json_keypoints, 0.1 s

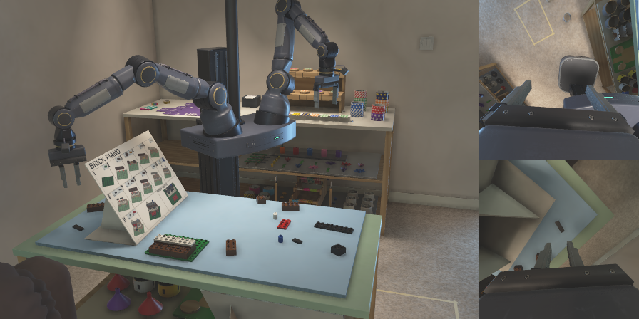R 71 -798 181, 0 1 -100, -26 -97 -1, 31. L 271 263 317, 0 0 -100, 0 -100 0, 110. Base. Camera 1549 -1301 719, -73 61 -31, 65 76 -3
{"right": {"points": [70.7, -799.3, 301.5, 77.1, -773.6, 181.7, 64.2, -822.5, 181.2]}, "left": {"points": [271.4, 263.2, 437.3, 271.2, 198.2, 317.3, 271.2, 328.2, 317.3]}, "base": [0.0, 0.0, 0.000]}

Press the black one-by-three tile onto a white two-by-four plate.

{"right": {"points": [65.8, -800.2, 241.5, 66.4, -775.1, 121.5, 65.7, -825.7, 121.6]}, "left": {"points": [271.6, 263.4, 437.3, 271.2, 198.3, 317.3, 271.2, 328.3, 317.3]}, "base": [0.1, 0.2, 0.000]}
